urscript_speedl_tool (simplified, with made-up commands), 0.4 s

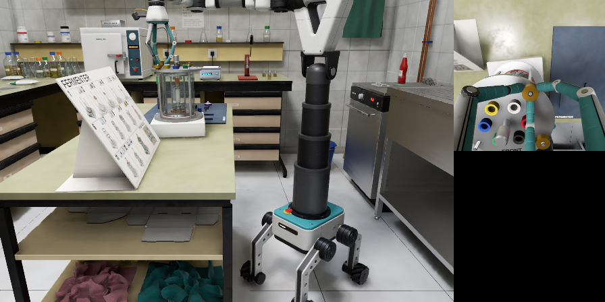R -258 73 1354, 0 100 0, 50 0 86, 22, tips 0 -15 198, 15 10 199, -15 10 199. Base. Camera 1157, 0 30 95, 100 0 0

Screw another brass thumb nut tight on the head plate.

speedl(in_tool([0.004, 0.003, -0.001, 0.00, 0.00, 2.06]), a=5)
rq_move(245)
set_thumb([0.000, 0.000, 0.000])
set_index([0.000, 0.000, 0.000])
set_middle([0.000, 0.000, 0.000])
set_base([0.000, 0.000, 0.000])
